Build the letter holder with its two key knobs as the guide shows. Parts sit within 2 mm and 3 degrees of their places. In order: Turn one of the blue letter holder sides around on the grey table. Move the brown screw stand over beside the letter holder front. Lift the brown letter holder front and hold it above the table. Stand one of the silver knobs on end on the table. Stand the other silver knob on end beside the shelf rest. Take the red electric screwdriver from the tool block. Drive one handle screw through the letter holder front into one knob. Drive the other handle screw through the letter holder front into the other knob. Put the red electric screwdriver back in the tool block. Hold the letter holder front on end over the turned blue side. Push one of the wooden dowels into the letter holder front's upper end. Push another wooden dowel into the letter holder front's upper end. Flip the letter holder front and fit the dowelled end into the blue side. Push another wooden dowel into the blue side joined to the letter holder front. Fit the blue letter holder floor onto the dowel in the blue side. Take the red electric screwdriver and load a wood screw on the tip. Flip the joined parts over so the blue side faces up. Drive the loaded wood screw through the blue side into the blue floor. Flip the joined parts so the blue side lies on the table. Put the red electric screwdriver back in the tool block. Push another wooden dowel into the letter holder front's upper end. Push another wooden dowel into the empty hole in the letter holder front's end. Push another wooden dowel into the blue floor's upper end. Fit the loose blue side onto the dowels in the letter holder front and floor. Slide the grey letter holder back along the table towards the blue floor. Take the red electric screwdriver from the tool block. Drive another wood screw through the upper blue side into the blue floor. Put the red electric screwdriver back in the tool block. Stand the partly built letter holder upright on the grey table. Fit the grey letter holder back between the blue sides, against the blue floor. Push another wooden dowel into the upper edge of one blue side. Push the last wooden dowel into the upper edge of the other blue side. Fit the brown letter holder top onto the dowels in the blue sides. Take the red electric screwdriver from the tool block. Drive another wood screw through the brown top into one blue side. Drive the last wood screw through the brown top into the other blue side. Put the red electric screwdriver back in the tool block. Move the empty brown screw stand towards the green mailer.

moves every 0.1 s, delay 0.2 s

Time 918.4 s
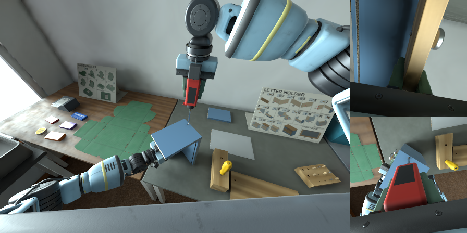C545 R511560340499600501597501476042e579520307 L496635343584499554446500584016e394605269 E497545

hold
hold
hold
R500511500
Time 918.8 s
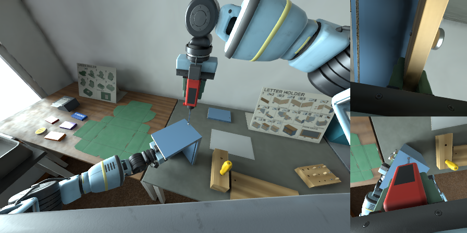C545 R511560340499600501597501476042e579520307 L496635343584499554446500584016e394605269 E497545

hold
hold
hold
hold
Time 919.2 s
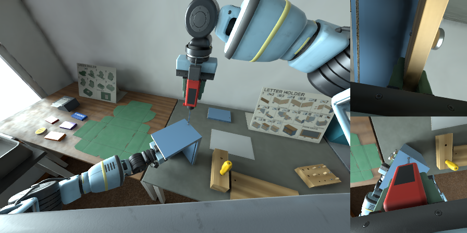C545 R511561340499600501597501476042e579521307 L496635343584499554446500584016e394605269 E497545

hold
hold
hold
hold
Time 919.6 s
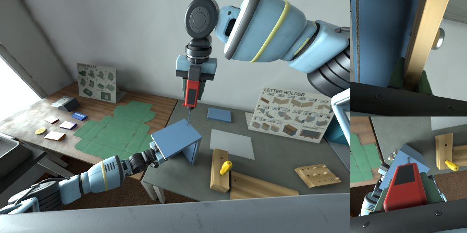C545 R511561340499600501597501476042e579521307 L496635343584499554446500584016e394605269 E497545

R500510500
R499510499
R498511499
hold
